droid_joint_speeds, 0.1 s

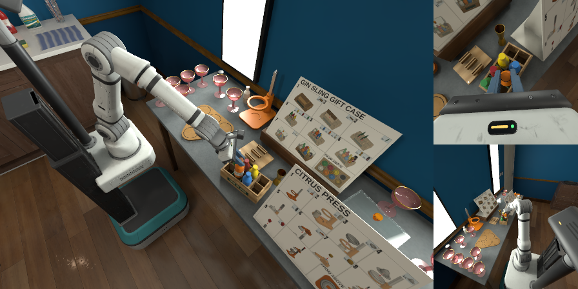R joints 62 17 110 28 20 -39, 376 -512 170, 41 -43 -81, -72 -69 0, 20. Torso joints 400. Base. Camera 9 -796 857, 40 47 -79, 77 -64 0

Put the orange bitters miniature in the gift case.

[0.00, 0.02, 0.04, 0.07, -0.05, -0.07, 1.00, 0.000, 0.000, 0.000, 0.00]
